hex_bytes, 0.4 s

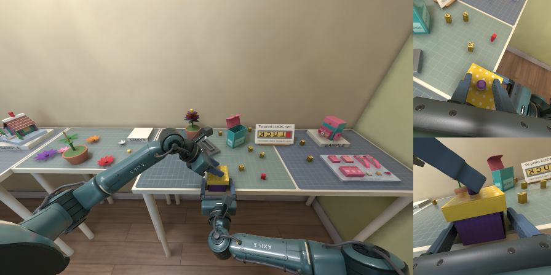R 40 476 400, 1 2 100, 100 0 -1, 92. L 40 405 401, 66 72 20, 27 1 -96, 40. Base. Camera 1203, 0 56 83, 100 0 0

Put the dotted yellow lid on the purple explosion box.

84E7FF48C8008008002AF8B47F95A6800800800950800800800
